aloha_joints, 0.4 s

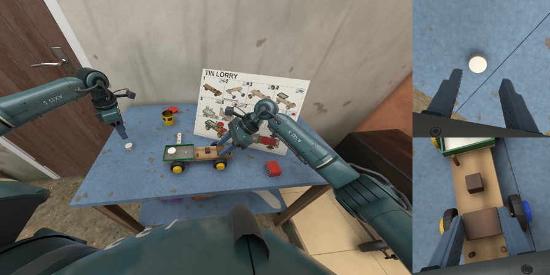R joints 57 16 -55 83 -95 85 -53, 466 39 68, -19 58 -79, 95 30 -1, 42. L joints 75 74 -73 95 -94 93 -25, 440 437 96, 1 0 -100, -71 -70 0, 46. Torso joints 294. Base. Head 13 44. Camera 109 18 466, 70 16 -69, 22 -98 0
[1.308, 1.296, -1.266, 1.662, -1.638, 1.622, -0.442, 0.42, 1.003, 0.280, -0.960, 1.442, -1.654, 1.479, -0.918, 0.38, 0.294, 0.000, 0.000, 0.000, 0.221, 0.767]

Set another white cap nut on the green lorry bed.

[1.308, 1.293, -1.266, 1.639, -1.643, 1.625, -0.415, 0.42, 1.003, 0.280, -0.961, 1.442, -1.654, 1.480, -0.918, 0.33, 0.294, 0.000, 0.000, 0.000, 0.219, 0.767]
